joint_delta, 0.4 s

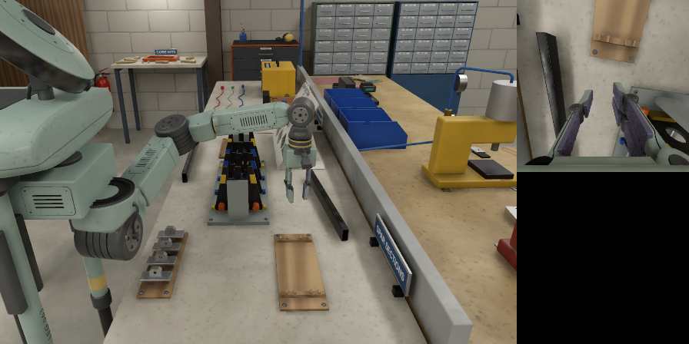R joints -81 107 79 89 73 101 69, 664 294 110, -1 -1 -100, -99 -16 1, 33. Torso joints 610. Base. Camera 554 -732 643, 0 91 -41, 100 0 -1

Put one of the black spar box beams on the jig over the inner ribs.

R609492547254555509663500 B500500500
